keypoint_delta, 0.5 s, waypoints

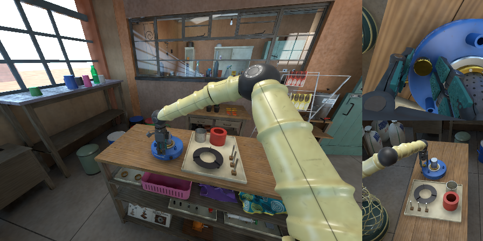R -122 518 626, 0 100 1, 8 -1 100, 40. Camera 1434, 0 44 90, 100 0 0

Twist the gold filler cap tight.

R499500500554501525445501473
